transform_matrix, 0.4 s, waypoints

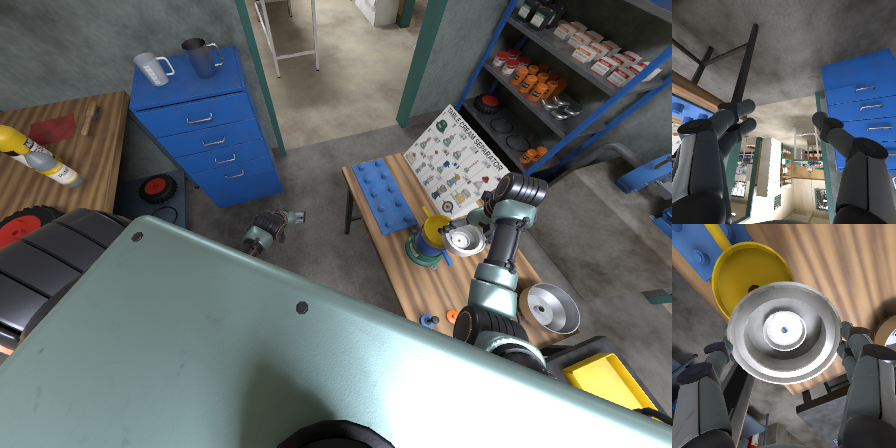R 528 -248 263, 0 -1 -100, 17 -99 1, 114, tips 0 -65 147, 12 66 148, -12 66 148. L 448 346 136, 58 16 -80, -26 97 0, 63, tips 0 41 146, 12 -39 147, -12 -39 147. Base. Camera 112 24 903, 42 17 -89, 37 -93 0
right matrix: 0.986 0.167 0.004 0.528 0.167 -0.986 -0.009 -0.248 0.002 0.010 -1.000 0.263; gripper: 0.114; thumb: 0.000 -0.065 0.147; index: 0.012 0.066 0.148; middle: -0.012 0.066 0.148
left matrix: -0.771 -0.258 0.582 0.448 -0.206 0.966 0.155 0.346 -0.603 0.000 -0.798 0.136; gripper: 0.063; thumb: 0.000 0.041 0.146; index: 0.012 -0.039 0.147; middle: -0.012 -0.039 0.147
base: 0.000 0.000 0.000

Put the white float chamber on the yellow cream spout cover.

right matrix: 0.986 0.167 0.008 0.565 0.167 -0.986 -0.008 -0.198 0.007 0.009 -1.000 0.262; gripper: 0.099; thumb: 0.000 -0.037 0.150; index: 0.012 0.044 0.151; middle: -0.012 0.045 0.151
left matrix: -0.771 -0.258 0.583 0.448 -0.206 0.966 0.154 0.346 -0.603 -0.001 -0.798 0.136; index: 0.012 -0.040 0.147; middle: -0.012 -0.040 0.147
